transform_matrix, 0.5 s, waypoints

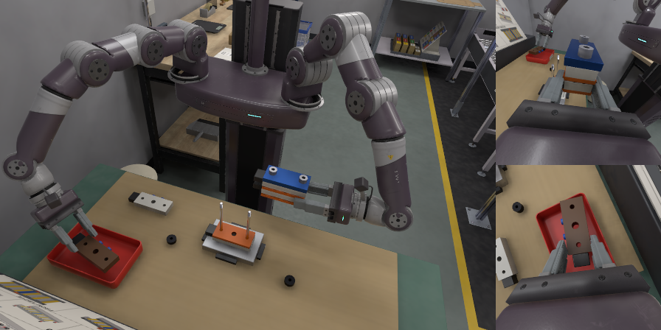R 602 -224 90, 14 56 -82, 97 -24 0, 45. L 352 265 202, 0 -99 -11, -100 0 0, 52. Base. Camera 926 283 784, -72 -21 -66, -32 94 6
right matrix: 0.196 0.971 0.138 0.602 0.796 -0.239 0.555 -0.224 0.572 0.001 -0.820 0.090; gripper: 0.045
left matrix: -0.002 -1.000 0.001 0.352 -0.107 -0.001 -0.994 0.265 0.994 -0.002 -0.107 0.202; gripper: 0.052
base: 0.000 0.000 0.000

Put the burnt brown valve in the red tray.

right matrix: 0.203 0.969 0.141 0.594 0.795 -0.247 0.554 -0.226 0.572 -0.001 -0.820 0.069; gripper: 0.035
left matrix: -0.002 -1.000 0.001 0.351 -0.096 -0.001 -0.995 0.265 0.995 -0.002 -0.096 0.204; gripper: 0.042
